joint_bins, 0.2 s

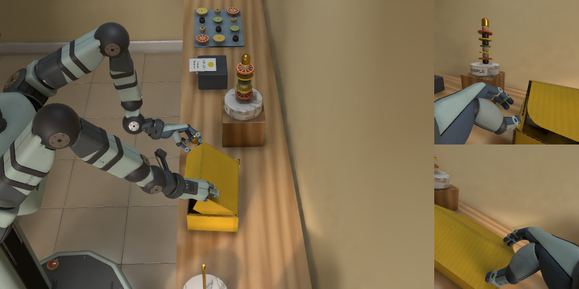R joints 144 -10 12 113 -3 16 33, 545 -37 146, 9 41 -91, 99 -14 4, 62, tips 12 2 105, 20 77 106, 5 77 105, -8 34 54. L joints 125 4 -5 127 -30 68 31, 536 165 107, 60 -58 -56, -76 -63 -15, 22, tips 12 -22 104, 20 -57 105, 5 -56 105, -8 -34 55. Torso joints 740. Base. Camera 542 -844 1219, 4 68 -74, 100 -6 0

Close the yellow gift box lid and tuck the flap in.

128 128 128 128 128 128 129 191 129 127 128 128 128 128 128 128 128 128 128 128 131 112 89 122 79 96 105 83 128 130 128 128 126 128 128 126 128 128 128 128 128 128 128 128
